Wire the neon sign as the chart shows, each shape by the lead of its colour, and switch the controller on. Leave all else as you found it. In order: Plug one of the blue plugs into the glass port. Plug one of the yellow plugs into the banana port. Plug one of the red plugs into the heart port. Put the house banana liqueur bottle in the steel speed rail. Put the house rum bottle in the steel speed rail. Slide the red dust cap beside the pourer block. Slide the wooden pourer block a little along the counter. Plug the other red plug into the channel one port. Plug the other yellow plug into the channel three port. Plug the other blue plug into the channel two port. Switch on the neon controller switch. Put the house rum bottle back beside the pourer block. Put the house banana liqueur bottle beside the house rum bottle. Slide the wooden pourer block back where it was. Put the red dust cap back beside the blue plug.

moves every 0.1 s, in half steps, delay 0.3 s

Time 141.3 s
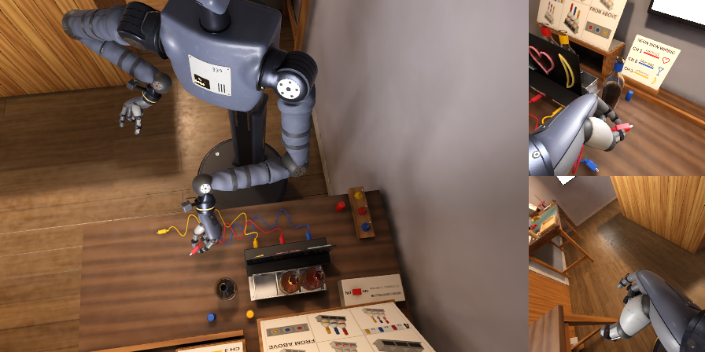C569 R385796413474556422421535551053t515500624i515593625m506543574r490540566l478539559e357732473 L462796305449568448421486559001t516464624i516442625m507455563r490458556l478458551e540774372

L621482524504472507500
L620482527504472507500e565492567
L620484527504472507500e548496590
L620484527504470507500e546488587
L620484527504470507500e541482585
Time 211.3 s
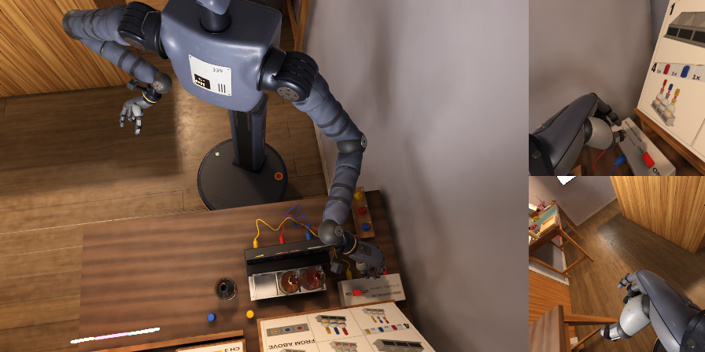C569 R385796413474556422421535551053t515500624i515593625m506543574r490540566l478539559e357732473 L594784280525585454405531506001t515465625i516442626m506457575r490460566l479461559e580758381

Lt499519503i499478503m499498519r500502511l501502505
Lt500534501i500468501m498478541r498488540l500500526
Lt500539498i502468499m497445544r497461553l497478545
Lt501529496i505475496m499448528r497436539l492441538
Li504485497m500466508r500453516l492441517
Li503492498m501483499r501476500l497464498
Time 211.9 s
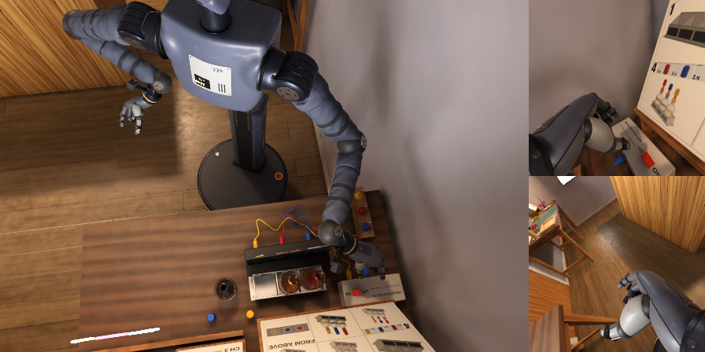C569 R385796413474556422421535551053t515500624i515593625m506543574r490540566l478539559e357732473 L594784280525585454405531506060t515497627i516410628m504434618r488449608l479460588e580758381

Lr500488498l500487495
Ll500492496
Lm500498500
L497498499502502499500t500491501i500505501m500506500r500504499l500504502
L490494499504510500500t500484501i500512501m500513500r500512500l500509504
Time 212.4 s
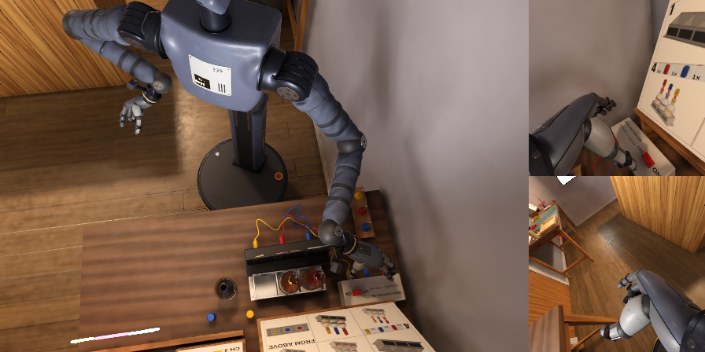C569 R385796413474557422421535551053t515500624i515593625m506543574r490540566l478539559e357732473 L594784280525585454405531506096t515512623i521394624m504395625r488396622l472400604e580758381

L481488499508518502500t499485501i500513501m500512500r500511500l500508504e519484505
L471482502513524502500t499488500i501512500m500513500r500512500l500506503e526478506
L465478503517530502500t500494500i501512500m500512500r500511500l501510503
L461478504518534504500t500494500i500504500m500506500r500511500
L460476502518534504500t500496500i500505500m500505500r500505500l500507501
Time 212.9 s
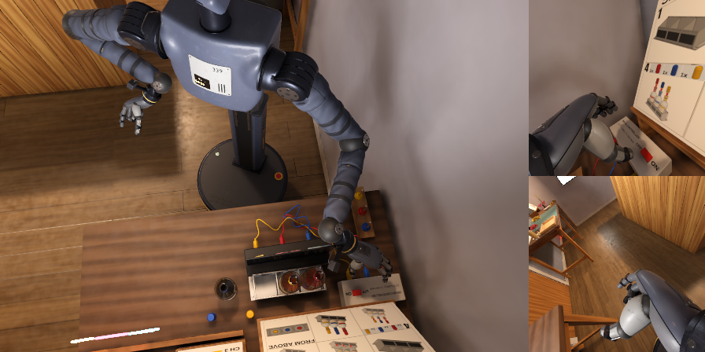C569 R385796413474557422421535551053t515500624i515593625m506543574r490540566l478539559e357732473 L591782280520587456406530517074t515496625i521407625m504406625r488405622l472404607e582757382

L461476499517534502500t500496500i500501500m500501500r500503500
L461476499517534502500t501489499i500506500m500503500
L462476501518534504500t500497500i500502500m500501500e525468491
L462476501516534505500t500491499i500506499m500504499e525464488
L459478500515534503500t500505500i500499500m500501500
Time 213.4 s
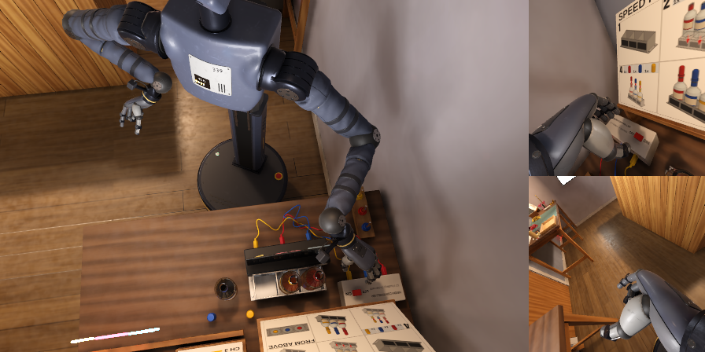C569 R385796413474556422421535551053t515500624i515593625m506543574r490540566l478539559e357732473 L578776281505595468417522552054t515486624i521417626m504417625r488417622l472416609e590749382

L453480499515534503500
L442486495513536502500
L434492493510536501500
L432506492507530501500
L439516493503524501500
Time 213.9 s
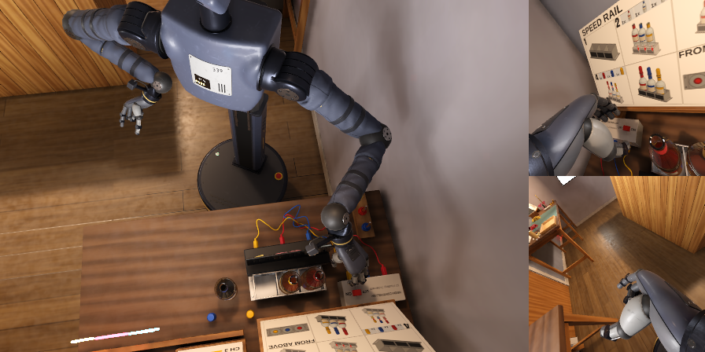C569 R385796413474556422421535551053t515500624i515593625m506543574r490540566l478539559e357732473 L567770281496598481436512576053t515486624i521419625m504419625r488417622l472416609e594742379

L461526496499514503500
L488524500
L501514502
L503504501500500500500
hold
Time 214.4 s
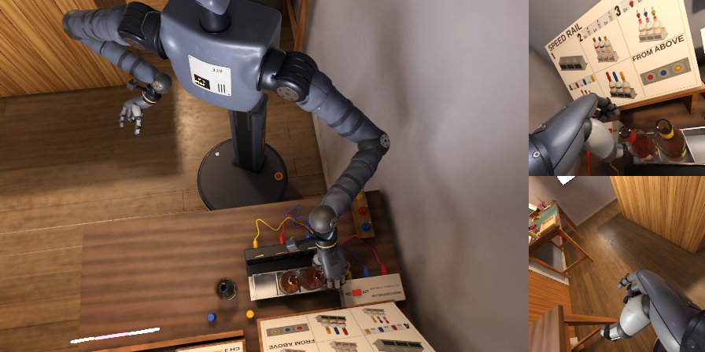C569 R385796413474557422421535551053t515500624i515593625m506543574r490540566l478539559e357732473 L553774280492599486453508588054t515488624i521418626m504419625r488417622l472416609e592742374

hold
hold
hold
hold
L500512500
L500524500t500495500i500504500m500504500r500504500l500503500
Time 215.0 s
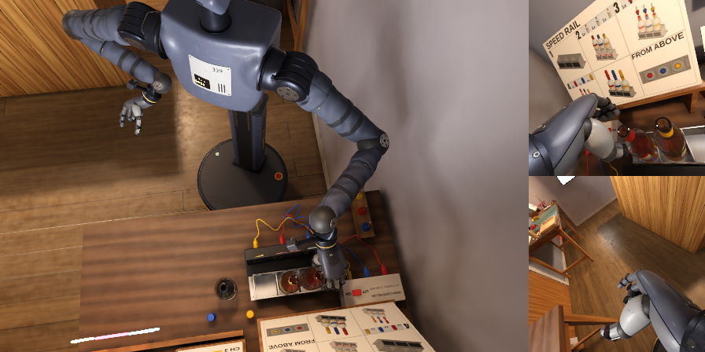C569 R385796413474557422421535551053t515500624i515593625m506543574r490540566l478539559e357732473 L553775280492599486453508588054t515488624i521418626m504419625r488417622l472416609e592743374

L499538498i500505500m500505500r500505500l500504500
L499544498t500495500i500505500m500505500r500505500l500504500e495510507
L500536500t500496500i500505500m500505500r500505500l500504500
L500522500t500497500i500505500m500505500r500505500l500504500
Lt499497500i500506500m500505500r500505500l500504500
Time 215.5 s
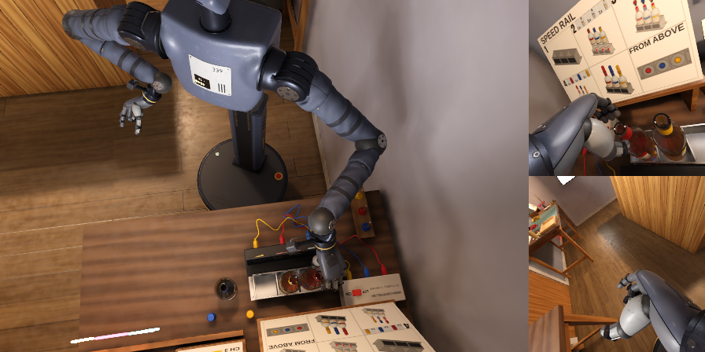C569 R385796413474557422421535551053t515500624i515593625m506543574r490540566l478539559e357732473 L553781280491599486453508588046t515484624i521422626m504423625r488421622l472419609e591745375

Lt499497500i500506500m500505500r500506500l500504500
Lt500497500i500506500m500505500r500506500l500504500
Lt500496500i500506500m500505500r500506500l500504500
Lt500496500i500506500m499505500r500506500l500505500
Lt500496500i500506500m499505500r500506500l500505500
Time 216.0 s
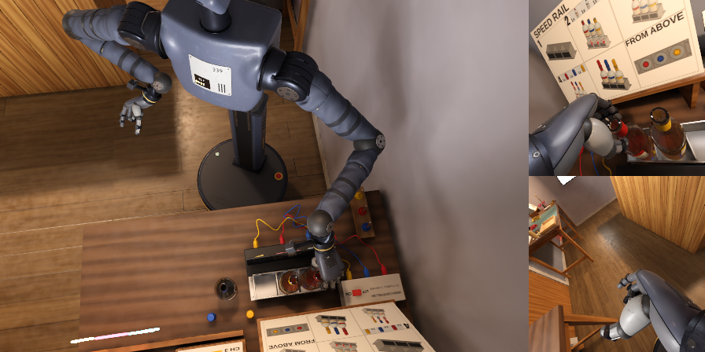C569 R385796413474556422421535551053t515500624i515593625m506543574r490540566l478539559e357732473 L553785280492599486453508588032t515479624i521432626m505431625r488431622l472426609e590746376

Lt500496500i500506500m500505500r500506500l501506500
Lt500496500i500501499m500505500r500506500l501506500
Lt500501500i500500499m500505500r500506500l500506500
Lt500495499i500506498m500501499r500505500l500508500
Lt501484496i499513497m501503498
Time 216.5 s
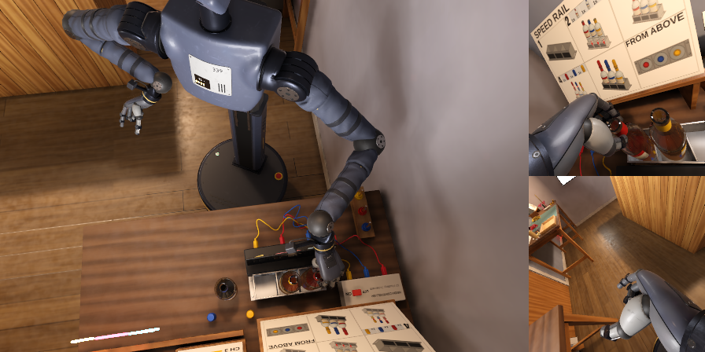C569 R385796413474557422421535551053t515500624i515593625m506543574r490540566l478539559e357732473 L553785280492599486453508588022t515475624i521437626m504438625r488440622l473435609e590746376

Lt502477493i499515496m501504497
Lm500505498
L501492502t502478493i499515495m500506497r500501500l500502500
L503482501m500507498
L502466499t503477493i499516494
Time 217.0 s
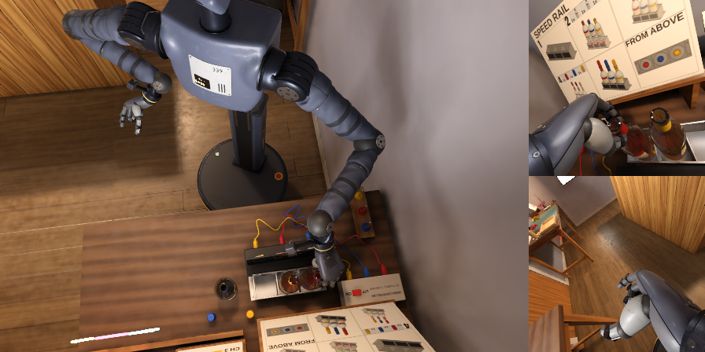C569 R385796413474557422421535551053t515500624i515593625m506543574r490540566l478539559e357732473 L553785280492599486453508588019t515473624i521439626m504439625r488445622l473442609e590746376

L499450498497500499500t504474491i498517494m501508497
L498432501t504471490i498519493m501509496
L497424504t504471489
L499428503
L500440500
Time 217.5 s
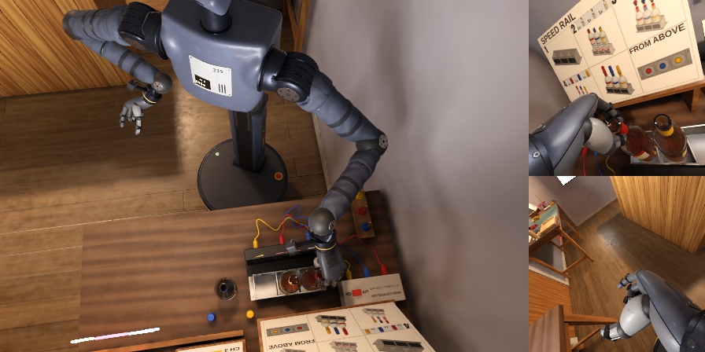C569 R385796413474557422421535551053t515500624i515593625m506543574r490540566l478539559e357732473 L553778279492599486453509588018t515472624i521438626m504439626r488446622l472444610e591744375

L500452500
L499464503
L499478503
hold
hold
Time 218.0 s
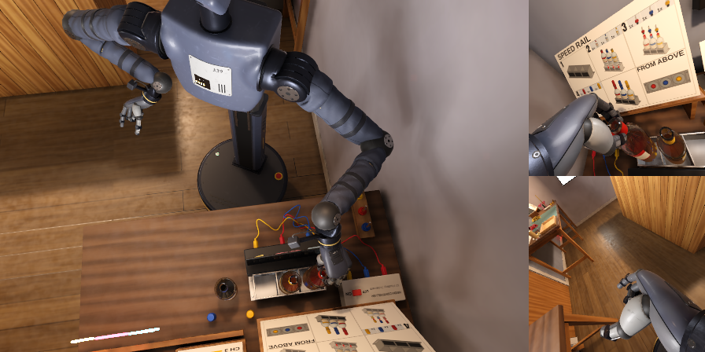C569 R385796413474557422421535551053t515500624i515593625m506543574r490540566l478539559e357732473 L553763279492599486453509588018t515472624i521438626m504439626r488446622l472444609e593739371

hold
hold
hold
hold
hold
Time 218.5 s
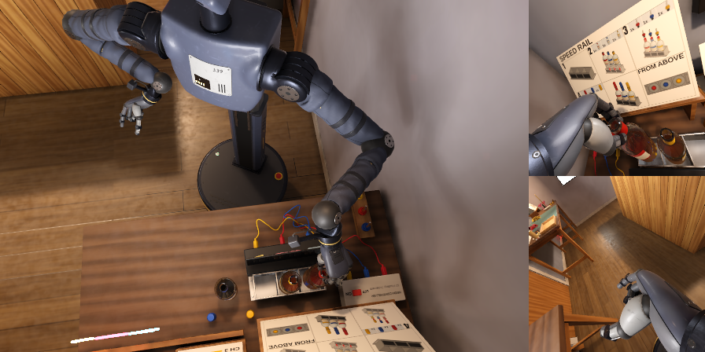C569 R385796413474557422421535551053t515500624i515593625m506543574r490540566l478539559e357732473 L553762280492599486453509588018t515472624i521438626m504439626r488446622l472444609e594738371

hold
L499494503
hold
hold
L506494503500498500500e505492502
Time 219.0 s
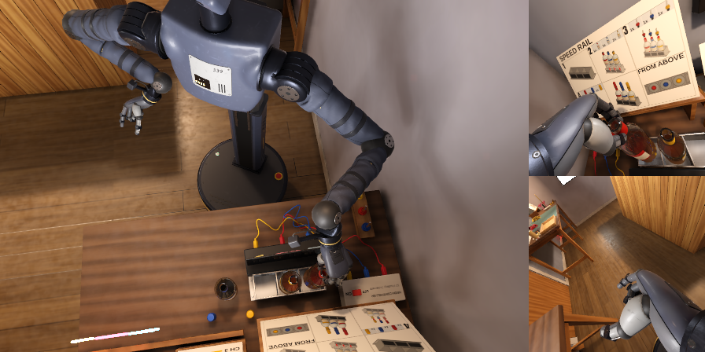C569 R385796413474557422421535551053t515500624i515593625m506543574r490540566l478539559e357732473 L553762280492599486453509588018t515472624i521438626m504439626r488446622l472444609e594738371

L516494505e509490509
L531494506500496500500e511492516
L543494508500494500500e514494524
L559494511500494500500e516496532
L571496513500492500500e514500538
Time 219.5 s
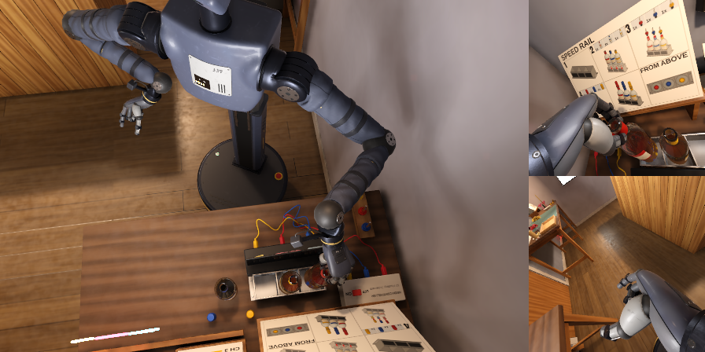C569 R385796413474557422421535551053t515500624i515593625m506543574r490540566l478539559e357732473 L557762280492599486452509587018t515472624i521438626m504439626r488446622l472444609e595737373

L580496520500490500500e511506544
L581496526500490500500e507510549
L573498537501488497500e501514552
L561498548501488497500e497520557
L544498562500490500500e495522565
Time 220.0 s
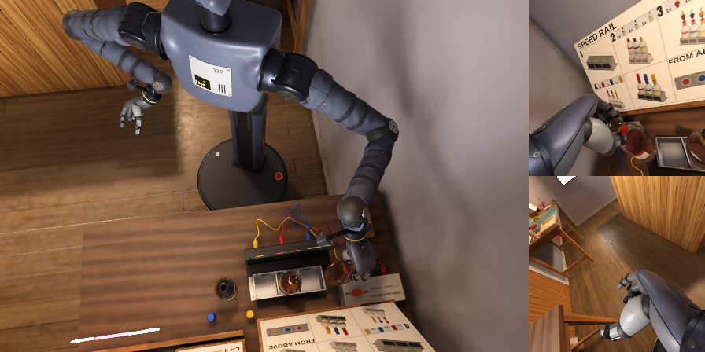C569 R385796413474557422421535551053t515500624i515593625m506543574r490540566l478539559e357732473 L576762284492599485445508583018t515472624i521438626m504439626r488446622l472444609e598738384

L530500575500490500500e490524572
L518500582500490500500e486524577
L508502587502492499500e480522580
L500506587502494499500t503473490i499520492m500510495e477518582
L497508582500494500500e474514581
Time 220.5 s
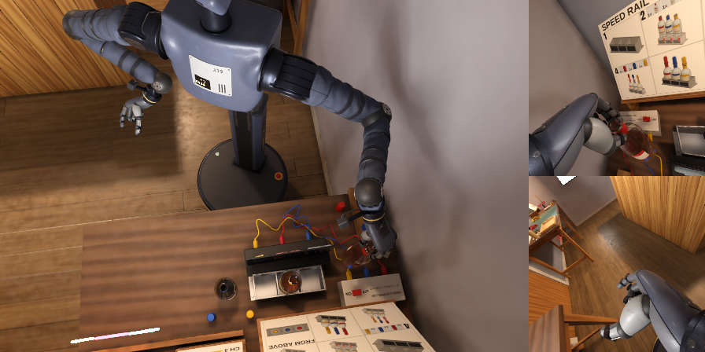C569 R385796413474557422421535551053t515500624i515593625m506543574r490540566l478539559e357732473 L588763301494599484437509577018t515472624i521438626m504439626r488446622l472444609e596745402

L498514574500494500500e471512576
L498518565502494499500e473508570
L498520554502494499500
L498520542500496500500
L500520532500498500500
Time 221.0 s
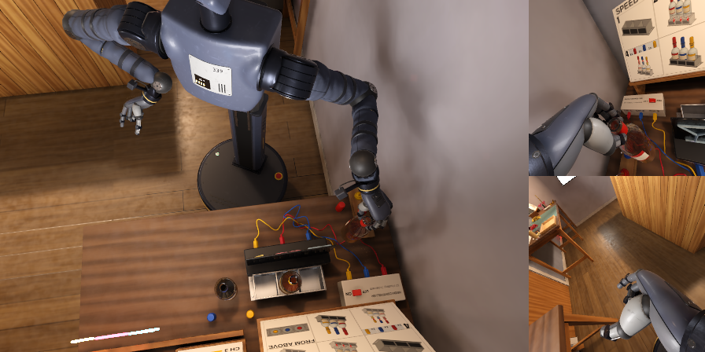C569 R385796413474557422421535551053t515500624i515593625m506543574r490540566l478539559e357732473 L588767320495599484433509574018t515472624i521438626m503439625r488446622l472444609e590748420

L499516523500498500500
L500510516
L499504510
L498500505
hold
